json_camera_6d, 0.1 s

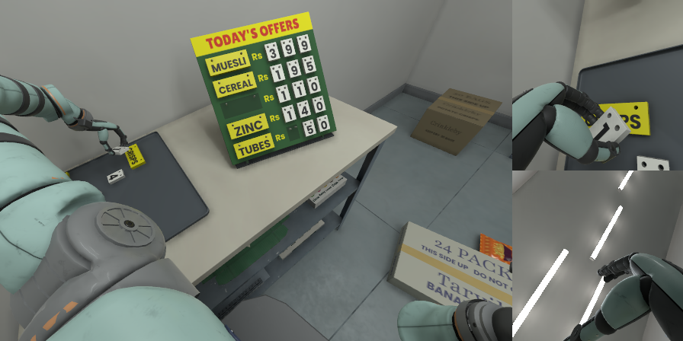R 239 83 116, -34 -85 -40, 68 6 -73, 81, tips 13 -10 103, 18 89 104, 3 90 105. L -458 -73 662, 8 83 56, -24 56 -79, 33, tips 12 -16 105, 17 -61 105, 4 -61 105. Base. Head 39 42. Camera 481, -10 -65 -76
{"right": {"position": [0.239, 0.083, 0.116], "rotation": [-0.644, 0.519, -0.562, 0.685, 0.062, -0.726], "gripper": 0.081, "thumb": [0.013, -0.010, 0.103], "index": [0.018, 0.089, 0.104], "middle": [0.003, 0.090, 0.105]}, "left": {"position": [-0.458, -0.073, 0.662], "rotation": [0.968, 0.068, -0.241, -0.237, 0.559, -0.795], "gripper": 0.033, "thumb": [0.012, -0.016, 0.105], "index": [0.017, -0.061, 0.105], "middle": [0.004, -0.061, 0.105]}, "base": [0.000, 0.000, 0.000], "head": [0.680, 0.733]}

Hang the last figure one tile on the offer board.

{"right": {"position": [0.239, 0.083, 0.116], "rotation": [-0.644, 0.518, -0.563, 0.685, 0.063, -0.726], "gripper": 0.081, "thumb": [0.013, -0.010, 0.103], "index": [0.018, 0.089, 0.104], "middle": [0.003, 0.090, 0.105]}, "left": {"position": [-0.420, -0.077, 0.654], "rotation": [0.886, 0.203, -0.416, -0.462, 0.448, -0.765], "gripper": 0.018, "thumb": [0.014, -0.035, 0.100], "index": [0.017, -0.049, 0.102], "middle": [0.004, -0.054, 0.103]}, "base": [0.000, 0.000, 0.000], "head": [0.679, 0.733]}
